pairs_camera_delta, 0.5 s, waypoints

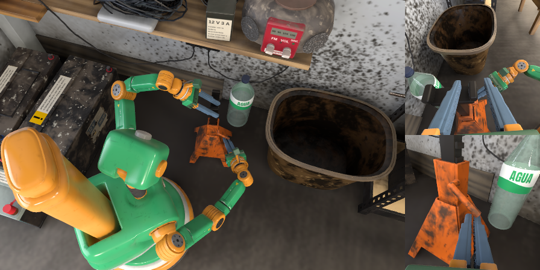R 106 21 1345, -27 -65 71, 96 -26 13, 3. L 50 -97 1122, 77 37 53, -12 89 -44, 42. Camera 1385, 1 -45 -89

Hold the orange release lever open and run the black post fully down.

R: position x=+0 y=+0 z=+1 rotation rx=-0.1 ry=+0.0 rz=+0.0 grip=+3 | L: position x=+0 y=+2 z=+5 rotation rx=-0.4 ry=-0.9 rz=+0.5 grip=-36
